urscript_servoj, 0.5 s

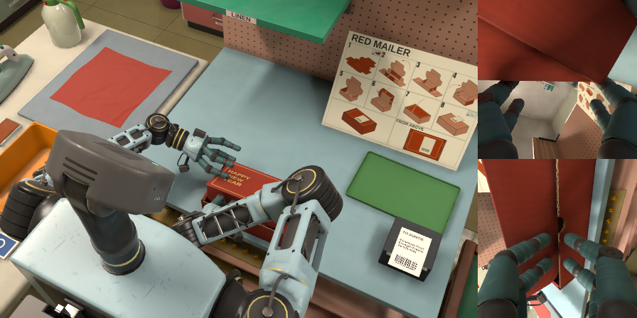R joints 88 -2 -126 113 32 -89 -47, 403 29 908, 75 -1 -66, -66 1 -75, 15, tips 19 -15 131, 19 16 131, -19 16 131, -19 -14 131. L joints 34 35 -44 69 -56 61 26, 541 92 931, 15 -95 -29, 85 27 -46, 91, tips 19 53 131, 19 -55 131, -19 -54 131, -19 54 131. Torso joints 761. Base. Camera -164 -336 2011, 53 30 -79, 46 -89 -3
servoj([1.5301, -0.0343, -2.1975, 1.9661, 0.5599, -1.5510, -0.8121]) # right
rq_move(221) # right
set_thumb([0.019, -0.015, 0.131]) # right
set_index([0.019, 0.016, 0.131]) # right
set_middle([-0.019, 0.016, 0.131]) # right
set_ring([-0.019, -0.014, 0.131]) # right
servoj([0.6009, 0.6092, -0.7686, 1.1984, -0.9696, 1.0570, 0.4603]) # left
rq_move(47) # left
set_thumb([0.019, 0.053, 0.131]) # left
set_index([0.019, -0.055, 0.131]) # left
set_middle([-0.019, -0.054, 0.131]) # left
set_ring([-0.019, 0.054, 0.131]) # left
set_torso([0.761])
set_base([0.000, 0.000, 0.0000])

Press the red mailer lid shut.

servoj([1.5192, -0.0381, -2.2062, 1.9597, 0.5551, -1.5514, -0.8069]) # right
rq_move(215) # right
set_thumb([0.019, -0.017, 0.132]) # right
set_middle([-0.019, 0.015, 0.131]) # right
set_ring([-0.019, -0.019, 0.133]) # right
servoj([0.5871, 0.6060, -0.7604, 1.1976, -0.9668, 1.0519, 0.4276]) # left
rq_move(51) # left
set_index([0.019, -0.053, 0.132]) # left
